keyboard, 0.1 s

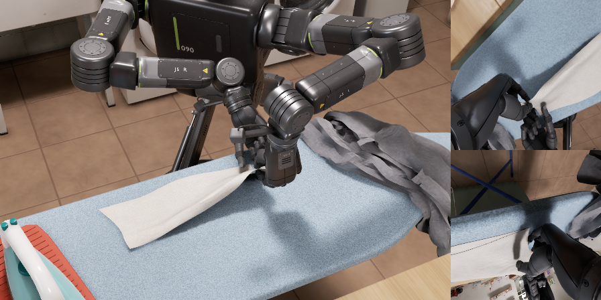R 71 976 975, -3 17 -99, 67 74 10, 25, tips 15 19 124, 15 75 126, 6 44 74, -10 40 66, -21 39 59. L 87 937 931, -30 71 64, -31 -71 64, 0, tips 15 -37 123, 17 -51 124, 6 -45 63, -10 -43 56, -22 -42 51. Camera 1893, 1 69 73, 100 -2 0

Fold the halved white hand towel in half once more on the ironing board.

R> x2 thumb 0 2 0 index 0 -3 0
